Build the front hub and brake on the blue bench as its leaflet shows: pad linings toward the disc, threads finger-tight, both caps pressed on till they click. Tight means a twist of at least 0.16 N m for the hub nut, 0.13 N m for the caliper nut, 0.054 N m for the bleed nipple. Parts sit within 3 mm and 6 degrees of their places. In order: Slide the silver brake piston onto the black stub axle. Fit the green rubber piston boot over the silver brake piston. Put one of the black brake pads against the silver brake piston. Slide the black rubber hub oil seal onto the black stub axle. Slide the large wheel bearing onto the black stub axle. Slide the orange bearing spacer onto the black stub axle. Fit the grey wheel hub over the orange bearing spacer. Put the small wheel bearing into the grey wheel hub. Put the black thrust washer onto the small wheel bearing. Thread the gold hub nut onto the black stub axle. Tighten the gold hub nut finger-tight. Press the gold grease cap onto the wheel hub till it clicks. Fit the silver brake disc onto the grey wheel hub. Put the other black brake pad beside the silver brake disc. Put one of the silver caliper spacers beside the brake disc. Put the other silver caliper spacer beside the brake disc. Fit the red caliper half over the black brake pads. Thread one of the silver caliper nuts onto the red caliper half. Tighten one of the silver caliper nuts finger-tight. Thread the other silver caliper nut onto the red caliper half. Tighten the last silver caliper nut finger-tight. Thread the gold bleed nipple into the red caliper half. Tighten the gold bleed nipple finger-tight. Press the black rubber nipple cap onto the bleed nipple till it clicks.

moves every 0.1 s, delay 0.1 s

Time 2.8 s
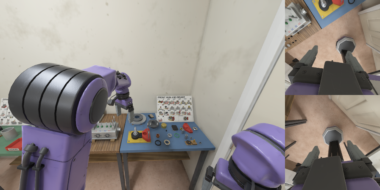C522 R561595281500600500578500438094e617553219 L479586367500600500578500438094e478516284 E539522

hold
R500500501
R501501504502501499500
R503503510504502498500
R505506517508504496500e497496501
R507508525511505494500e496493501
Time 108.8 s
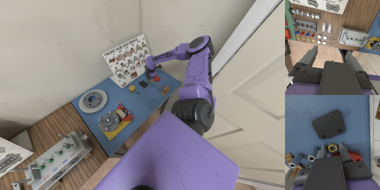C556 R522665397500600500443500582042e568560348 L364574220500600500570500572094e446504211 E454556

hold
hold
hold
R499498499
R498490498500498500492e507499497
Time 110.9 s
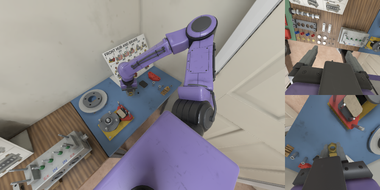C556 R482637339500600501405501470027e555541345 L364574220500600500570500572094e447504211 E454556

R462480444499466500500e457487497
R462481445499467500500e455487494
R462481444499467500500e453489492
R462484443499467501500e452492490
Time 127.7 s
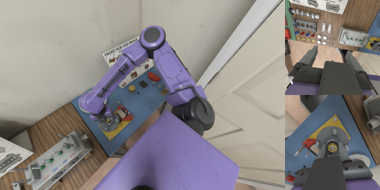C556 R454640298500600500414500449038e516552344 L364574220500600500570500572094e447504211 E454556

R500500500500444500500
R500500500500465500500
R500500500
R500500500500496500483e502504502
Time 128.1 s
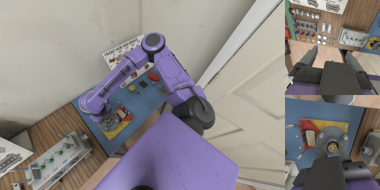C556 R454640298500600500458500409038e517556346 L364574220500600500570500572094e446504211 E454556

hold
hold
hold
R501500500500501500492
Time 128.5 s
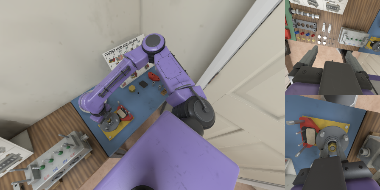C556 R454640298500600500459500409027e517557346 L364574220500600500570500572094e447504211 E454556

R501500500500514500500
R501500500500536500500
R501500500500556500500e496483493
R501500500500566500500
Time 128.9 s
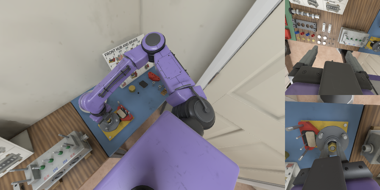C556 R454640298500600500433500425027e517554345 L364574220500600500570500572094e447504211 E454556

R500500500500570500500e495480491
R500500500500570500500
R500500500500571499500e494478488
R500500499500570499500
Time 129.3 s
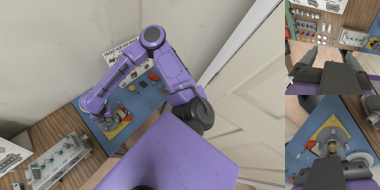C556 R454640298500600500400500496027e515547342 L364574220500600500570500572094e446504211 E454556

R500500499500571499500e493476484
R500500499500570499500
R500500500500571499500e492476481
R500500500500571499500
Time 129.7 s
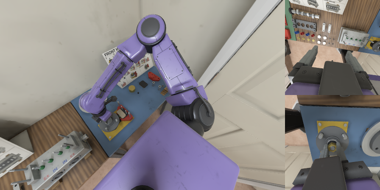C556 R454640298500600500427500569027e513538336 L364574220500600500570500572094e446504211 E454556

R499500500500571499500e492476478
R499500500500570500500
R499500500500570500500
R499500500500570500500e491476471
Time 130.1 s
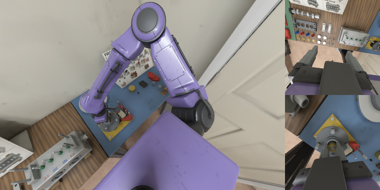C556 R454640298500600500499500600027e510530328 L364574220500600500570500572094e446504211 E454556

R499500500500571500500
R499500500500571500500
R499500501500571500500e490481466
R499500501500570500500
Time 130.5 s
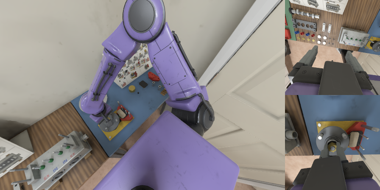C556 R454640298500600500572500569027e507522317 L364574220500600500570500572094e446504211 E454556

R499500501500570500500
R499500501500570500500
R499500501500570500500e492490465
R500500501500570500500
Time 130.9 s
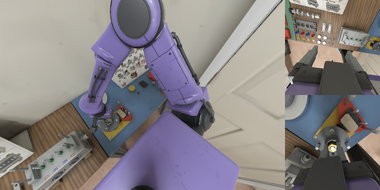C556 R454640298500600500600500496027e504518305 L364574220500600500570500572094e446504211 E454556

R500500501500570500500
R500500501500570500500
R500500501500557500500
R500500501500535500500
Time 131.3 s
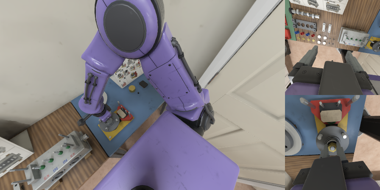C556 R454640298500600500569500427027e501516294 L364574220500600500570500572094e447504211 E454556

hold
hold
hold
R500500501500500500500
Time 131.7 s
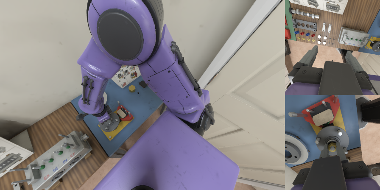C556 R454640298500600500558500418027e501516292 L364574220500600500570500572094e446504211 E454556

hold
hold
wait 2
R500500501500499500515
R500500501500499500512
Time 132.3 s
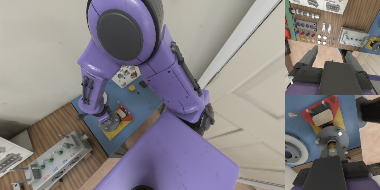C556 R454640298500600500557500418028e501516292 L364574220500600500570500572094e446504211 E454556

hold
hold
R501500499500489500500
R501500499500469500500
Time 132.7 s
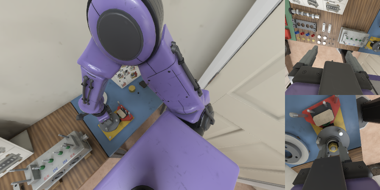C556 R454640298500600500558500418039e501516292 L364574220500600500570500572094e447504211 E454556

R500500500500450500500
R500500500500438500500
R500500501500435500500e507505533
R500500500500434500500
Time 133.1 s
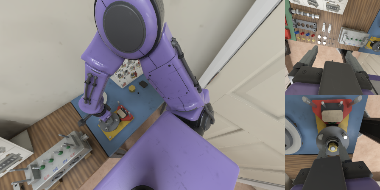C556 R454640298500600500592500460039e503517300 L364574220500600500570500572094e447504211 E454556

R500500500500434500500
R500500500500434500500e509511535
R500500500500434501500
R500500500500434501500
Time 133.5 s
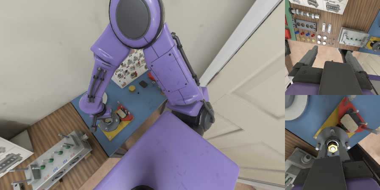C556 R454640298500600500594500534039e505520311 L364574220500600500570500572094e447504211 E454556

R500500500500434500500e509517536
R500500500500434500500
R500500500500434500500
R500500500500434500500e509523532
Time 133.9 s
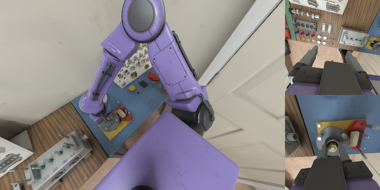C556 R454640298500600500545500590039e508526323 L364574220500600500570500572094e446504211 E454556

R501500500500434500500
R500500500500434500500
R500500500500433501500e509525525
R500500500500433501500
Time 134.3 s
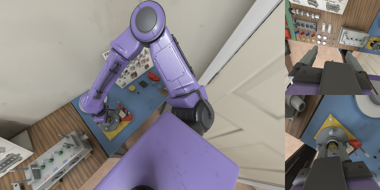C556 R454640298500600500471500596039e511534332 L364574220500600500570500572094e446504211 E454556

R500500500500433501500e508526522
R500500500500434500500
R500500500500434500500e506525518
R500501500500434500500
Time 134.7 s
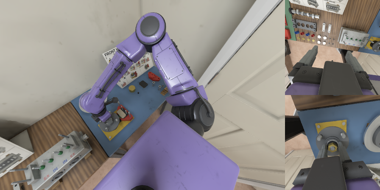C556 R454640298500600500413500549039e514542338 L364574220500600500570500572094e446504211 E454556

R500501500500443501500
R501500500500463501500
hold
hold
